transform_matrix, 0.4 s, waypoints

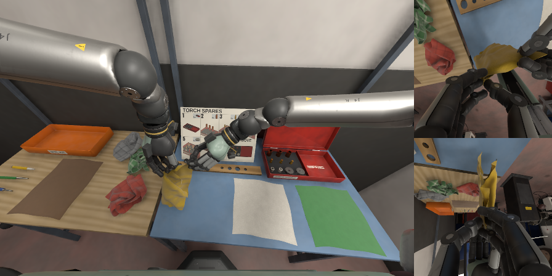R 414 51 268, -19 77 -61, -97 -24 0, 0, tips 0 -9 145, 23 -1 145, 0 8 149, -23 -4 145. L 388 140 278, -12 6 -99, -40 -92 0, 0, tips 0 10 144, 23 -1 145, 0 -7 148, -23 4 145. Base. Head 0 45. Camera 136 0 671, 70 0 -71, 0 -100 0
right matrix: 0.149 -0.971 -0.189 0.414 -0.595 -0.241 0.766 0.051 -0.789 -0.002 -0.614 0.268; gripper: 0.000; thumb: 0.000 -0.009 0.145; index: 0.023 -0.001 0.145; middle: 0.000 0.008 0.149; ring: -0.023 -0.004 0.145
left matrix: 0.907 -0.403 -0.124 0.388 -0.400 -0.915 0.055 0.140 -0.136 -0.001 -0.991 0.278; gripper: 0.000; thumb: 0.000 0.010 0.144; index: 0.023 -0.001 0.145; middle: 0.000 -0.007 0.148; ring: -0.023 0.004 0.145
base: 0.000 0.000 0.000
head: 0.000 0.785

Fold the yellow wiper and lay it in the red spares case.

right matrix: 0.149 -0.971 -0.189 0.414 -0.595 -0.241 0.767 0.051 -0.789 -0.002 -0.614 0.268; thumb: 0.000 0.001 0.140; index: 0.023 0.000 0.145; middle: 0.000 -0.005 0.144
left matrix: 0.907 -0.403 -0.124 0.388 -0.400 -0.915 0.055 0.140 -0.136 0.000 -0.991 0.278; gripper: 0.022; thumb: 0.000 0.025 0.145; index: 0.023 -0.017 0.146; middle: 0.000 -0.023 0.147; ring: -0.023 -0.018 0.147
